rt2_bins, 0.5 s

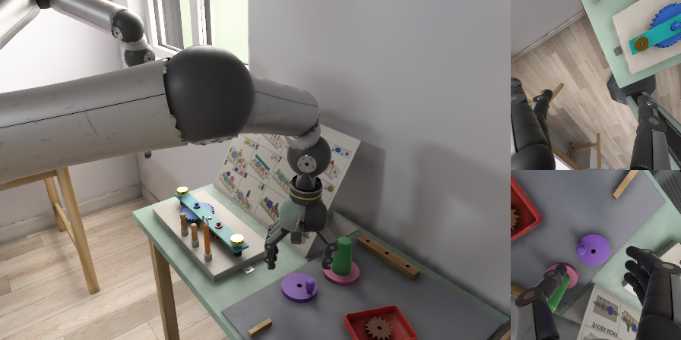R 602 -282 889, -2 2 -100, -76 66 2, 90, tips 0 -55 145, 23 53 147, 0 53 147, -23 52 147. L 477 259 974, 0 1 -100, -43 -90 0, 126, tips 0 76 145, 23 -103 129, 0 -74 147, -23 -102 129. Base. Camera 215 -770 1422, 45 76 -47, 86 -51 -1

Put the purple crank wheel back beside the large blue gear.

0 129 125 114 128 128 134 72 128 128 128 128 128 128 128 128 128 128 128 128 128 128 128 128 128 128 0 128 128 128 128 128 128 128 128 128 128 128 128 128 128 128
